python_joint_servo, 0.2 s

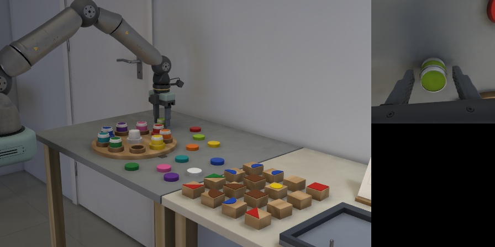R joints 2 52 -6 78 7 50 -10, 658 -63 31, 0 0 -100, 0 -100 0, 58. Torso joints 526. Camera -478 -1511 522, 63 73 -26, 75 -66 0
arm.servo_j([0.032, 0.914, -0.112, 1.368, 0.115, 0.868, -0.175])
arm.gripper.move(0.058)
torso.move(0.526)

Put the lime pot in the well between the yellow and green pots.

arm.gripper.move(0.032)
